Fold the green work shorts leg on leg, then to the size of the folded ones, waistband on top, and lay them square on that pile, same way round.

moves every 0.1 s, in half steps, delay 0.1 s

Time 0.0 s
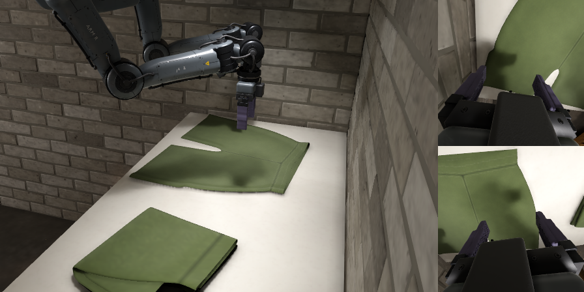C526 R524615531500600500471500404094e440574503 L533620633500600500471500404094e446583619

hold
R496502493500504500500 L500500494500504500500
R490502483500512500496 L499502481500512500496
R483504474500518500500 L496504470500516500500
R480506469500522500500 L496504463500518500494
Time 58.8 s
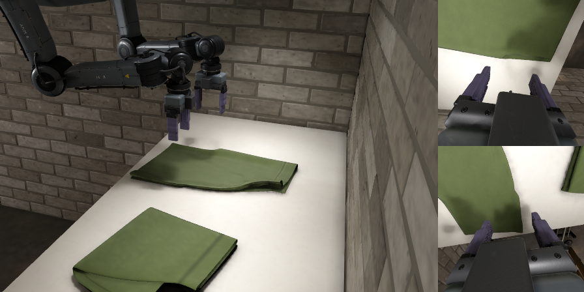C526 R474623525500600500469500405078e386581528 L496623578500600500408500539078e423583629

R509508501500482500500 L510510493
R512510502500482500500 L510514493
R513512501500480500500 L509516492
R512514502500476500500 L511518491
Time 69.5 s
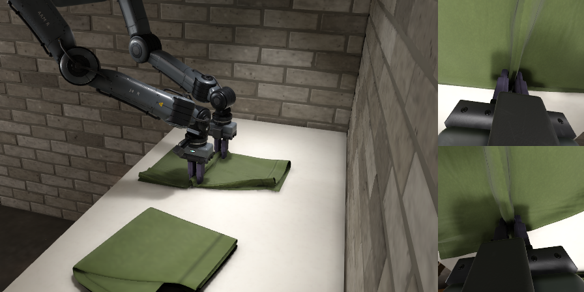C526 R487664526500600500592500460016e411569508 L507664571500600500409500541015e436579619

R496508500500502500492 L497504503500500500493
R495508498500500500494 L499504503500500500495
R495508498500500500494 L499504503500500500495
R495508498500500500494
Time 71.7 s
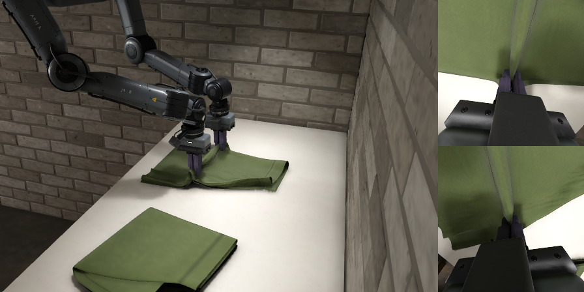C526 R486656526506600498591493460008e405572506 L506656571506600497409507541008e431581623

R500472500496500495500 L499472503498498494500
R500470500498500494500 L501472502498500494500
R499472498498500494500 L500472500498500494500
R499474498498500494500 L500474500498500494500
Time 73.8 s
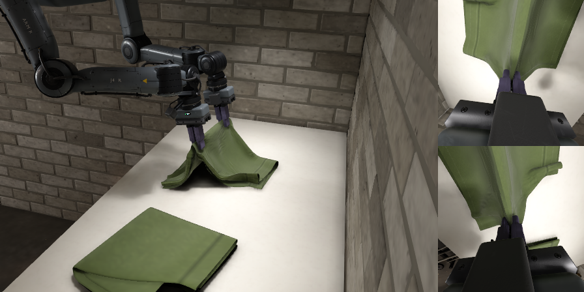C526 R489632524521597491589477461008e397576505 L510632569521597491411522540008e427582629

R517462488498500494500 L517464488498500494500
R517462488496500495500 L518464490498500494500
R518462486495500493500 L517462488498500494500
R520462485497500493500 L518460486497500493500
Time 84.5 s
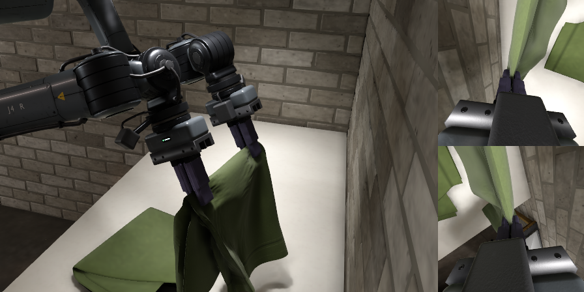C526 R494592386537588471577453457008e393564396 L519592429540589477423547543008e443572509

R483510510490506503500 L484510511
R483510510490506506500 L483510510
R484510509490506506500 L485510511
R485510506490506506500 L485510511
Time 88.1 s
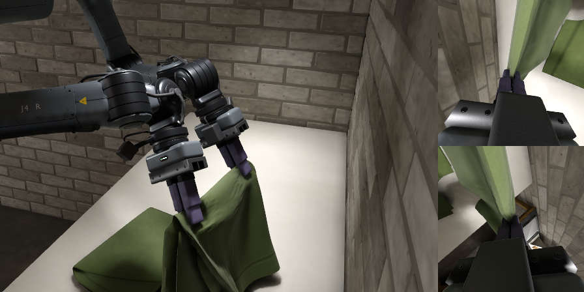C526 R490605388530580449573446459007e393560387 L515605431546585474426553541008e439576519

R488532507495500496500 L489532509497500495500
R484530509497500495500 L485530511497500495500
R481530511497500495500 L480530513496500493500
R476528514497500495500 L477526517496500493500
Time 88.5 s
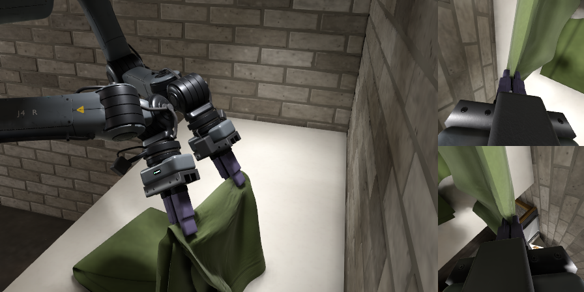C526 R488612390533578447571443460007e392559383 L512612433550582471429557540008e438577524

R476524514497502495500 L477524515497500495500
R476522514495502496500 L477522515498500497500
R475520516496500497500 L476520518500500496500
R473520517498500497500 L474518519500500496500e491502530
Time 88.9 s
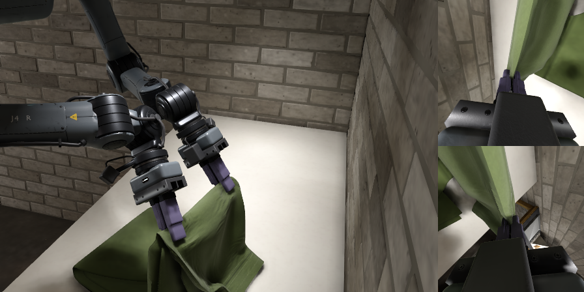C526 R482617393535575445569439461007e389559380 L506617437553580470431561539008e436578532

R474518515498500497500 L475516516498500497500
R474516515498500497500 L475516516498500497500
R475514516498500497500 L477512517
R475512516 L476512518498500497500
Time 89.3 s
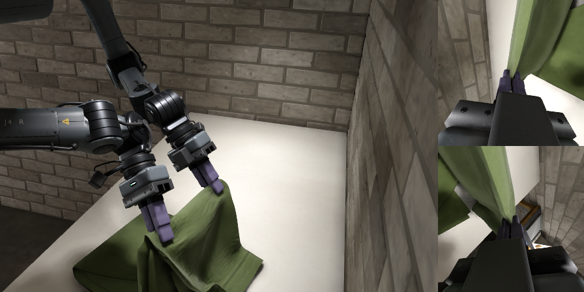C526 R476621398538574444567437462007e386559378 L500621441555578469432563538008e434579540

R476510514497502499500 L475512516
R478510514496502497500 L479508516498498497500
R480506513498500497500 L481506515
R481504511 L482504512499500498500
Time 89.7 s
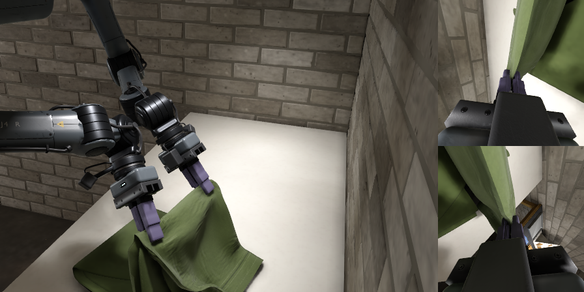C526 R472623401539572443566435463007e385559377 L496623444556576468433565537008e433578544

R483504510 L484504511
hold
R498502501
hold
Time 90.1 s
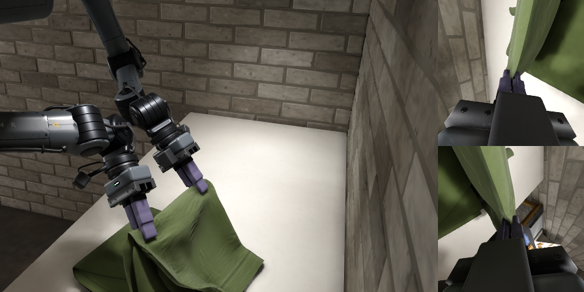C526 R469624402539572443566435463007e384559377 L493624445557576468434565537008e433578547

hold
hold
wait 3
R495504503499500498500 L494502506499500498500
R490508506 L489508509
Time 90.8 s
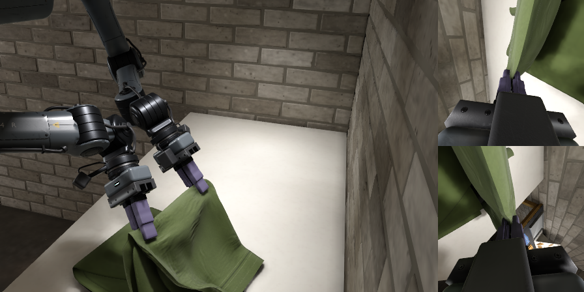C526 R469624403539572443566435463007e384559377 L493624445557576468434565537008e433578547

R484510509497502499500 L485512511501500497500
R485512511497502499500 L486512512500500496500
R484514511498500497500 L484512513
R481514511 L482514512499500498500
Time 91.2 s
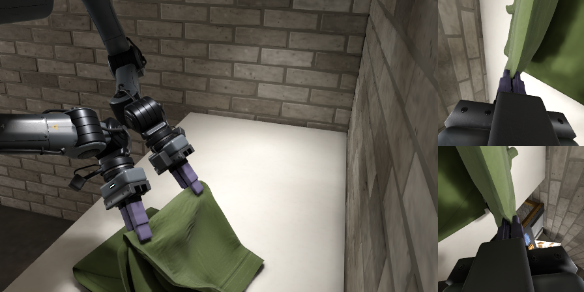C526 R466626405540571442565433463007e384559377 L490626448558574467435567537008e432577550

R479516512499500498500 L482516512499500498500
R480518513499500498500 L481518515498500497500
R478518514496500497500 L477518517
R478520514 L477518517498498497500
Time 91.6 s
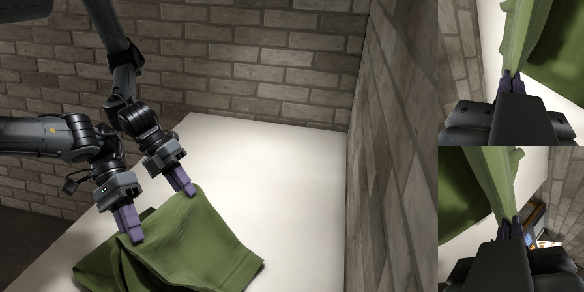C526 R460631408542569441564432465007e385558376 L485631451559573466436568536008e430577554

R477520515499502498500 L477520517
R477520515498500497500 L477522517498500497500
R475522516498500497500 L476522518
R477522515 L477522517500500496500
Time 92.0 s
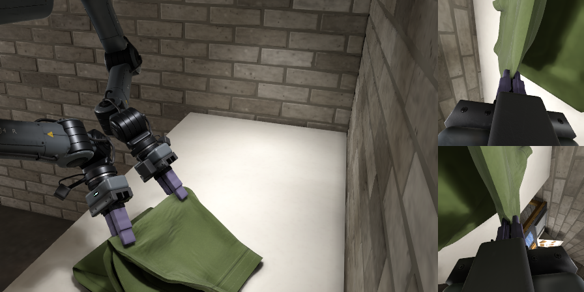C526 R456635411543568441562430465007e386558377 L480635454561572465437570535008e429577556

R477524515498500497500 L477522515500500496500
R476524514500498496500 L475524516498498497500
R477522515500498496500 L476524518498500497500
R477524515500498496500 L477522515498500497500
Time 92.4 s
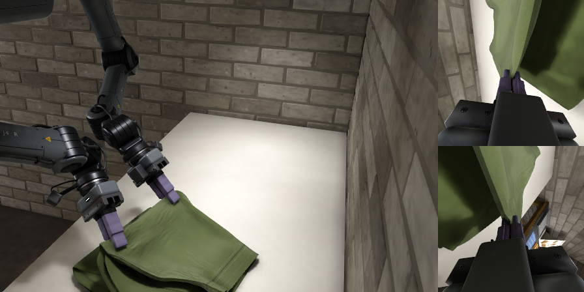C526 R450640415546566441560428466007e389558379 L474640458563569464440572534008e425577559

R477524517500498496500 L477522517498500497500
R478524514500496496500 L477524515498500497500
R477522515502496495500 L479522516498500497500
R477520513502498495500 L478522514498500497500
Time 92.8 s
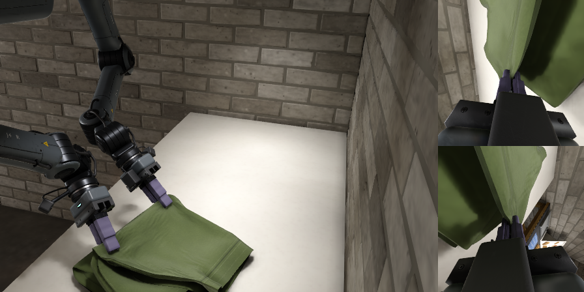C526 R445646418550565443558426467007e392557382 L469646461564567463441574533008e422577560

R477520513502496495500 L478520514498500497500
R480520513502494495500 L478518514497498495500
R480518513503494494500 L480516513
R480516513503492494500 L481514511500500496500
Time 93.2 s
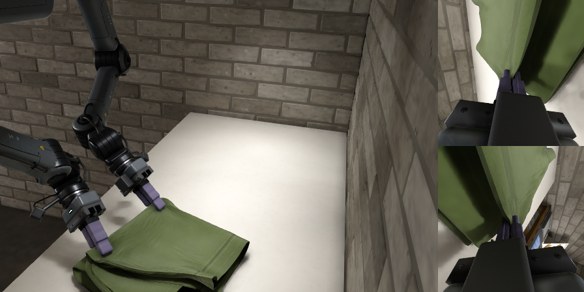C526 R441649421555563445556424468007e395557384 L465649464566565462443576531008e419577561

R483512510503492494500 L484514511500500496500
R484512509503492494500 L483514510498500497500
R484512509504494495500 L484512509498500497500
R486508508503494496500 L487510510498500497500
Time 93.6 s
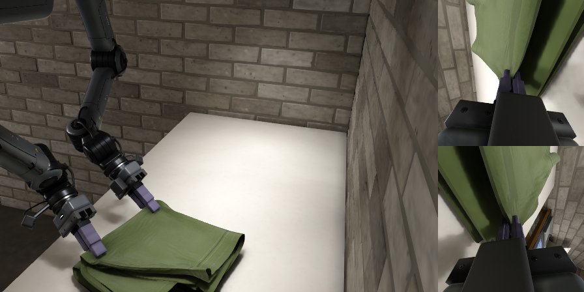C526 R438652423561562450554422470007e399555386 L462652466568563462445578531008e417577561

R491504505
R497502502502500499500
L500500500
R500500500500500500500
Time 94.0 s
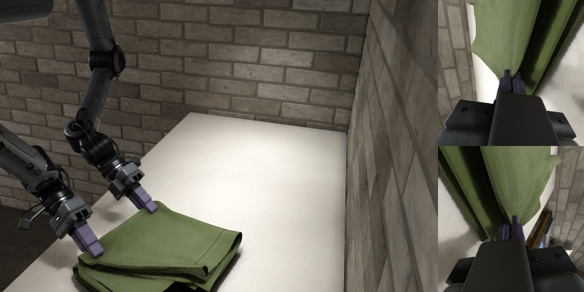C526 R436653424563561452554421469007e401554388 L460653467569561461446579530008e415577561

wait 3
R497500502 L497500504
R495500503501498497500 L496500505499500498500
R491502505501496497500 L492502507
R491502505501496497500 L492502507499500498500
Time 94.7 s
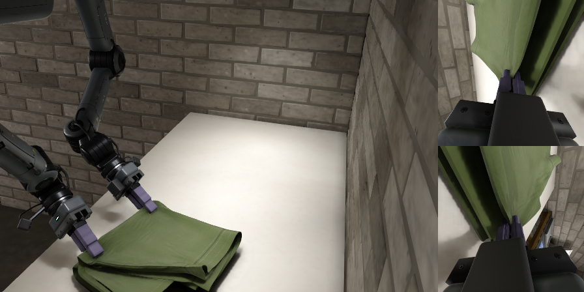C526 R436653424564561453553421470007e401554388 L460653467569561461447579530008e415577561

R492502507500498496500 L492502507499500498500
R492502507500498496500 L492502507499500498500
R492502507501498497500 L492500507499500498500
R493500504501498497500 L494500506
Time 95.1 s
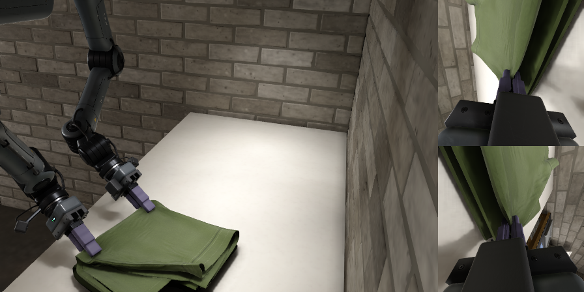C526 R434654425567559455552419471008e403554391 L458654468570560460448580529008e414577562

L497500504499498498500
hold
hold
hold
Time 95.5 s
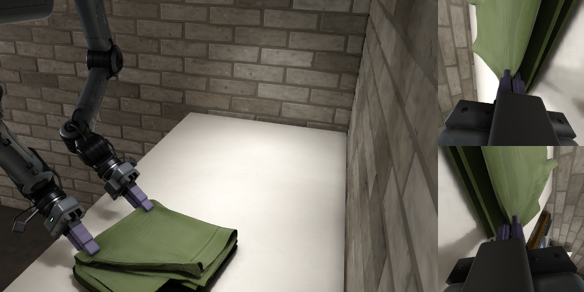C526 R433654426568558455551419471007e404553391 L458654469570559460448581528008e413577562

hold
R498500501500498500508 L498500501502500499508
hold
L500502500500500500500
hold
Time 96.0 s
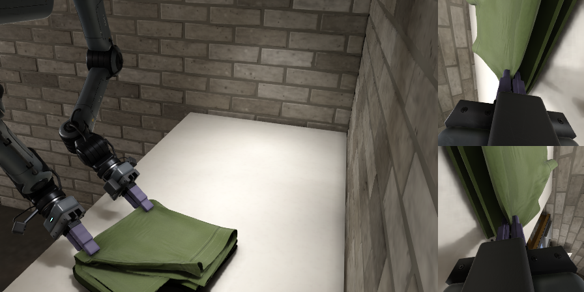C526 R433654426568558456551419472007e404553392 L458654469571559460449581529012e413577562

hold
L500498500
R500500500500500500506 L498498501500500500506
R498496501 L498496501
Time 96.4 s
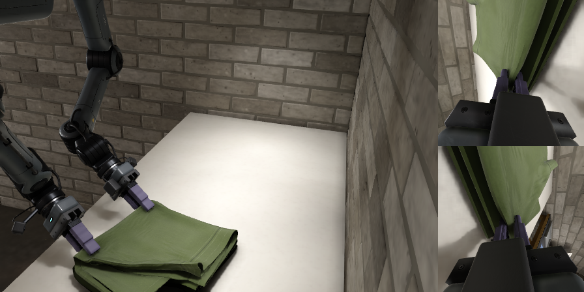C526 R433654426568558456551419471021e404553392 L458654469571559460449581529021e413577562

R493494504500500500505 L493494504500500500506
R488492507 L486492508
R479492512500500500504 L477492513500500500504
R472490516 L472490516
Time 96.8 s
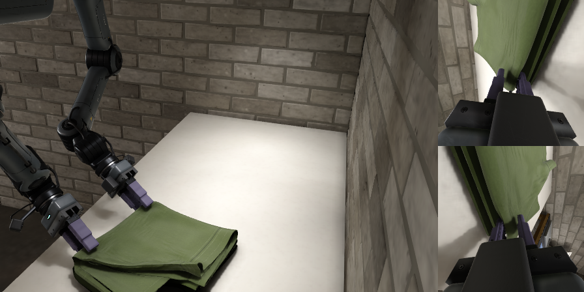C526 R431652427568559456551419471031e404553391 L455652470571559460449581529031e413577563

R468490520500500500504 L467490518500500500504
R464488522 L463490520
R463484523500502500504 L462486521500500500504
R463480523 L463478520
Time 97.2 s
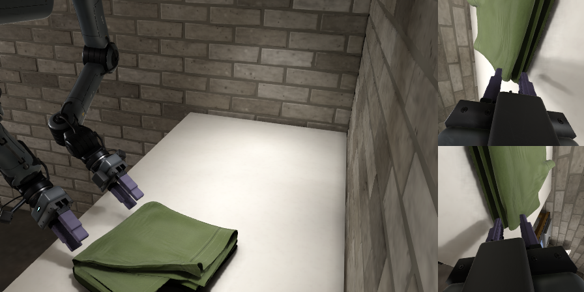C526 R424650432568559456551419471039e403555392 L448650474571559460449581529039e409575567

R469476518502500503503e487506489 L470476519502500503500
R478474505507498508500e488494470 L482476517505500509500
R486474496510498513503e493482458 L493474513508500514505
R488476495511498515500e491478455 L497474511509500516500
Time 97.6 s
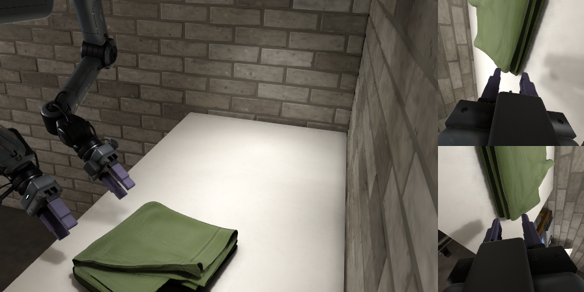C526 R418644434566563458555422469045e401555389 L442645478568563462445578531044e407573572

R487476498511496515500e485480453 L495474512509500516503
R486474496511496515500 L495474512509500516500
R486474496511498515505 L495474512509500516500
R486474496511498515500 L495474512509500516500
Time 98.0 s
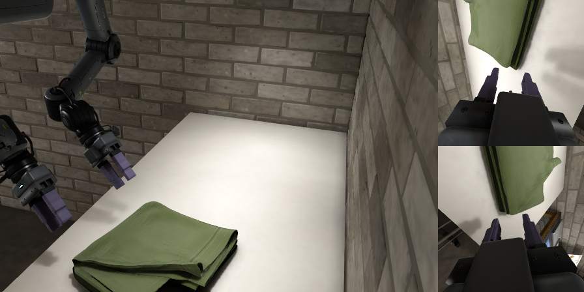C526 R415639434558573465564432464050e397551379 L442639481559573466436568536047e409570576

R489480497509498511500 L497480511507500512500
R496490497 L500490504504500507500
R498498501503500501500 L501498502501500502503
L500500500
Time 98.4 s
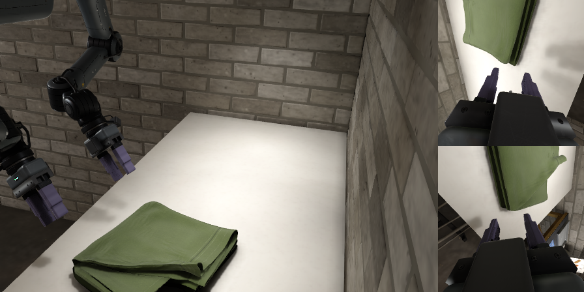C526 R413635433554579470569438462050e392549371 L441635483553579469431561538047e410569578

R500500500
hold
hold
hold
R521500500502500503500
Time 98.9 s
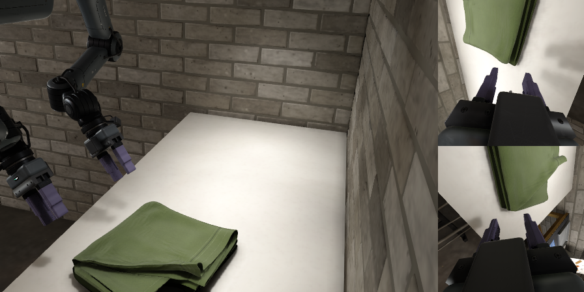C526 R413635433554579470569438461050e392548371 L441635483553579469431562538050e410569578

R543498499504500507496
R554498495505500509500
R560498496506500510493
R564500496506500510500
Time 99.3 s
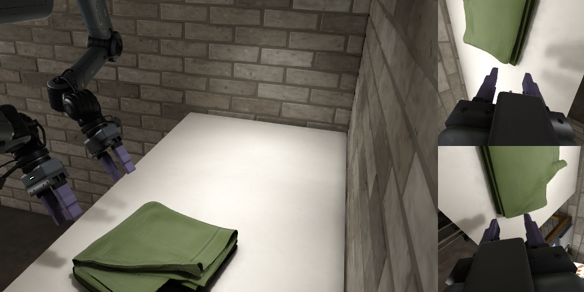C526 R422635433549582472572443459046e385551368 L441635483553579469431562538050e410569578

R567500497506500510496
R571498497508498510500
R573498496509498511496
R576498492507500512500
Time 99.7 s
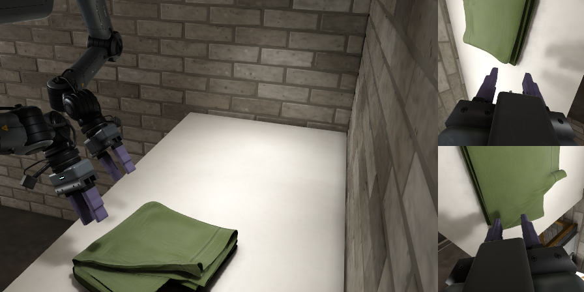C526 R439635432541589477577454457035e367565374 L441635483553579469431562538050e410569578

R576498492508502514496
R577498491508502514500
R577498491508500514496
R577498489508500514500
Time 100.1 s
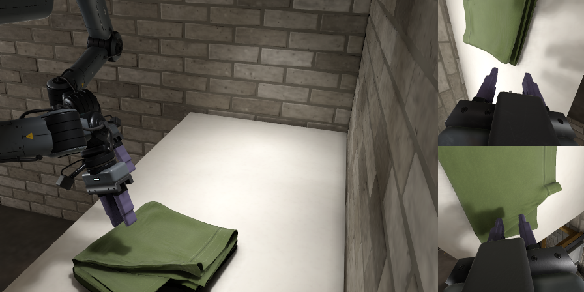C526 R453635430531593482581464454027e366573388 L441635483554579469431562538050e410569578

R574500489509500516497
R572502490509500516500
R574502489508502514497
R575506486508502514500
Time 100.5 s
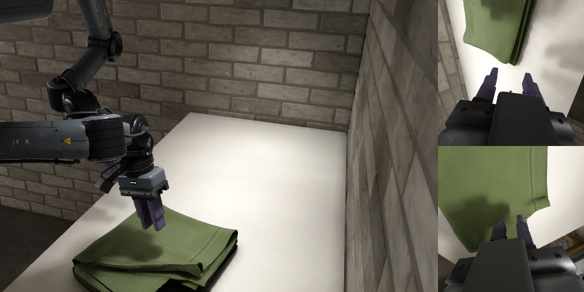C526 R470636428520597489585477453021e379575403 L441635483554579469431562538050e410569578

R577512487508500514500 L500500500
R575516486507500512500
R570520486507500512495
R555522488508500514500
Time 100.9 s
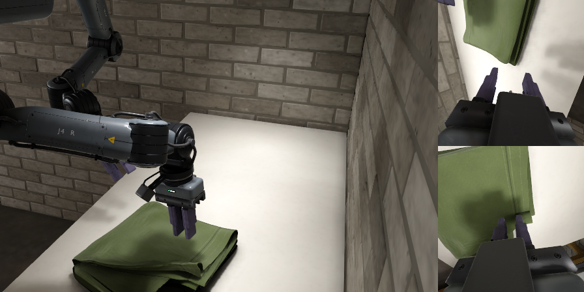C526 R486639425509599495587489451016e399564408 L441635483554579469431562538050e410569578

R540522489507500512500
R517528490505500509500
R503530489503500505500e530464525
R494532485e511490515
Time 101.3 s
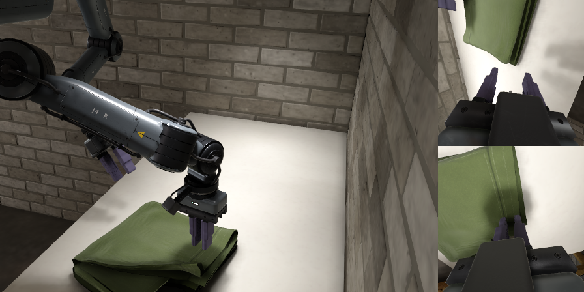C526 R494645423501600500587499451016e418545416 L441635483554579469431562538050e410569578

R493532479e498504505
R492530477e494510501
R491528480e493510504
R492524482e493510504
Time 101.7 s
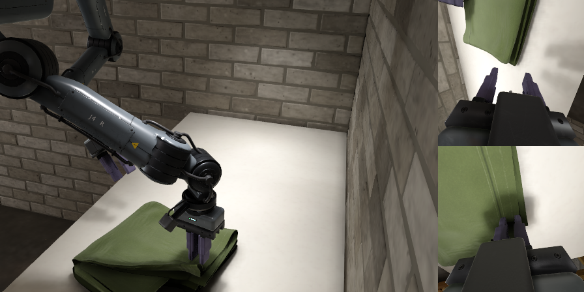C526 R492650419500600500587500451016e417546417 L441635483554579469431562538050e410569578

R490520483e494510497
R490518483500500500497e496508497
R492516486500500500496e499504503
R495512491500500500509
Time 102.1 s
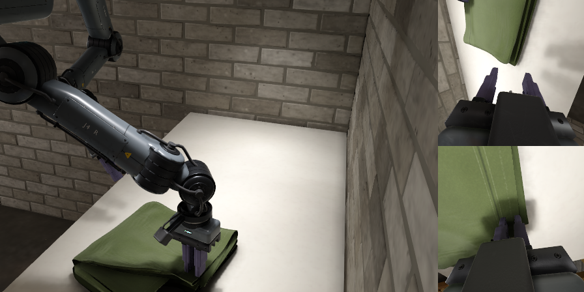C526 R490655415500600500587500451012e416548417 L441635483554579469431562538050e410569578

R495510491
R494508490
R492508490
R492510490e492512507
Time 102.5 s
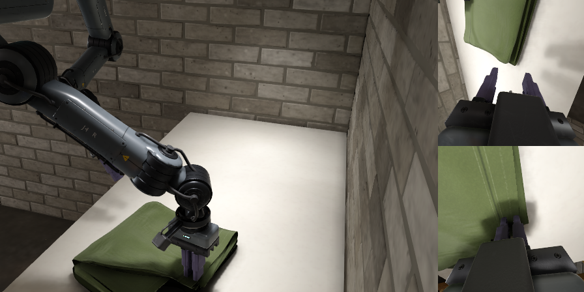C526 R490656414501600501587500451014e416548417 L441635483554579469431562538050e410569578

R491510491e490516510
Re492512507
hold
hold
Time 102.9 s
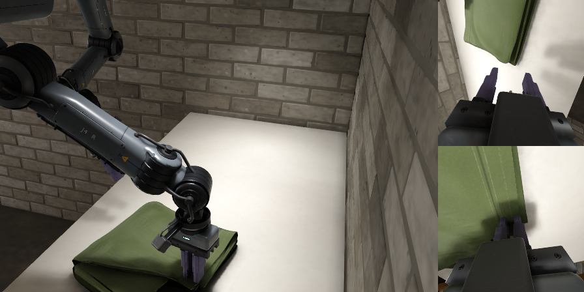C526 R490656413501600501587500451014e415550418 L441635483554579469431562538050e410569578

hold
hold
R491496491e468540492
R490482490498502501503e447562486
R489468492
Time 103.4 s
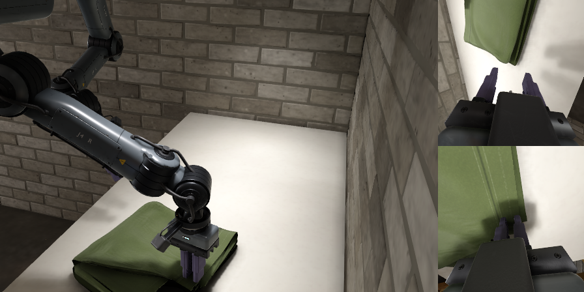C526 R489655412500600500587500451015e412553418 L441635483554579469431562538050e410569578

R495456496497500499510
R489454492497500495500
R479454491496500493519
R466452489495500491500
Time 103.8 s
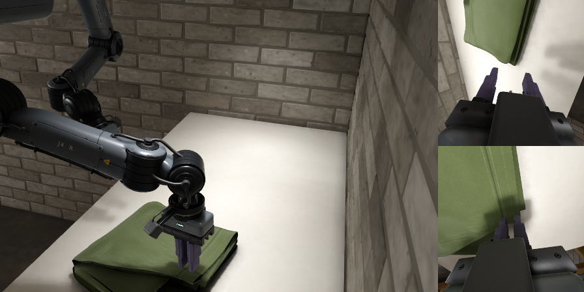C526 R487646410503600499587497451015e400565416 L441635483553579469431562538050e410569578

R460448490495500491529
R449454492495500491500
R448460492494500490524
R445468492493500492500
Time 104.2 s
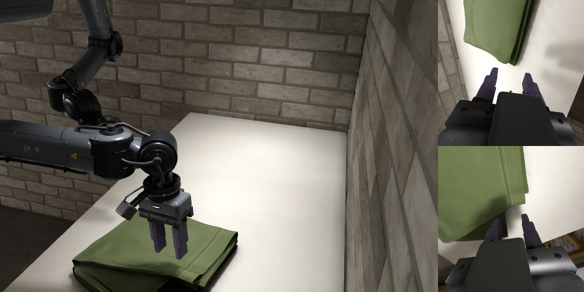C526 R477635408510599495586489451049e384575416 L441635483553579469431562538050e410569578

R444474490494500494508
R444478490496500493500
R441480489496500493507
R440482490496500493500
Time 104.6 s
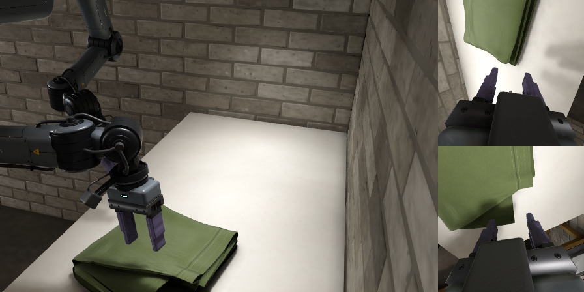C526 R465629406516598491585482452065e368580415 L441635483553579469431562538050e410569578

R437484489496500493507
R435486490496500493500
R436486492496500493507
R436488492497500495500
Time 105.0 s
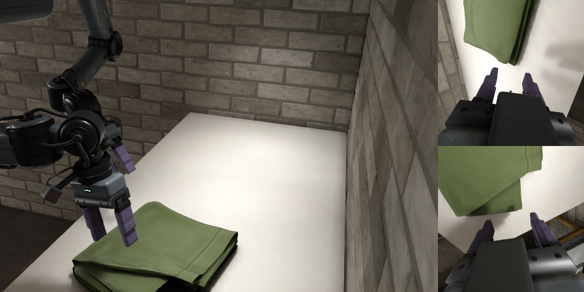C526 R449625404522597487584474452080e347583414 L441635483553579469431562538050e410569578

R436490492497500495505
R439494493497500495500
R441496492497500495505
R444496494497500495500
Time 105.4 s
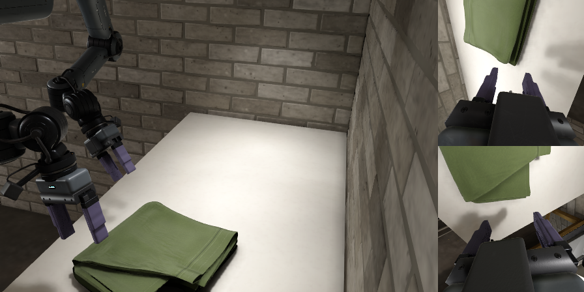C526 R437624403526596486583470453090e335582413 L441635483553579469431562538050e410569578

R447496495497500495504
R453498494498500497500
R459500496498500497500
R477500499
